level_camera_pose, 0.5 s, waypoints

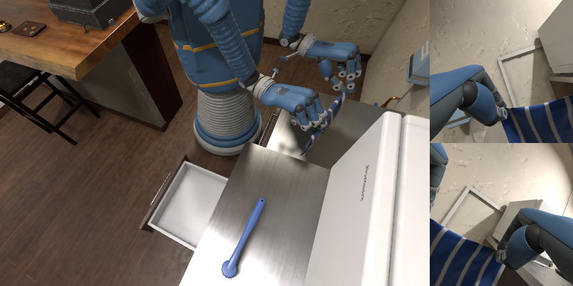R 293 648 412, 53 66 -53, 42 -75 -51, 0, tips 27 62 196, 30 87 198, 11 72 101, -19 69 90. L 454 648 591, 44 73 -52, -71 64 29, 0, tips 27 -59 198, 31 -83 200, 11 -72 101, -19 -69 90. Camera 1109, -10 86 50, 99 11 0
R573662353553566447542425449000t500500500i500500500m500500500r500500500 L614662398544573448429564529000t500500500i500500500m500500500r500500500

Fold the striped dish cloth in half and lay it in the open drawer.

R573662353553566447542425448000t500501500i500498500 L614662398544573449429564529000t501490498i501510496
